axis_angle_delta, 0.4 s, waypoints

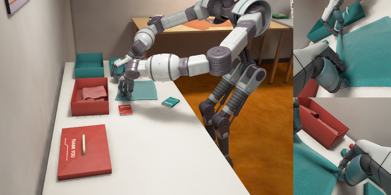R 808 -123 34, 17 -1 -99, 99 -1 17, 0, tips 22 51 151, 31 68 155, 6 63 152. L 818 115 23, 2 -2 -100, -20 98 -3, 25, tips 21 -35 153, 30 -81 155, 6 -81 154. Base. Camera 1205 1530 789, -30 -83 -47, -94 33 2

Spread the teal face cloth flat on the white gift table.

right position: 0.9 0.0 0.0; gripper: 0.8; thumb: -0.1 -0.6 0.3; index: 0.0 0.3 0.0; middle: 0.0 0.8 0.3
left position: -0.1 0.6 -0.3; rotation: 0.37 0.66 0.65 0.1; gripper: 4.2; thumb: 0.1 1.1 0.1; index: 0.1 -0.7 0.0; middle: 0.0 -0.7 0.0
base: 0.0 0.0 0.0
